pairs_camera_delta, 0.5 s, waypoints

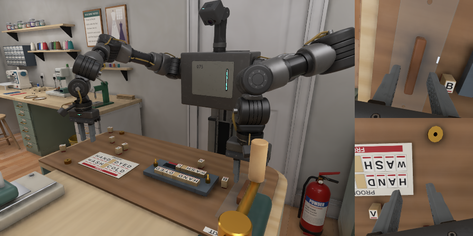R -361 81 883, 2 95 31, -95 -8 31, 36. L 196 180 628, 2 95 30, -85 -15 51, 40. Base. Camera 433, -2 -95 -30

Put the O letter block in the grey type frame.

R: position x=-125 y=+8 z=+53 rotation rx=-1.0 ry=-34.2 rz=-10.7 | L: position x=+0 y=+0 z=+0 | base forward=+0 left=+0 turn_left=+0.0
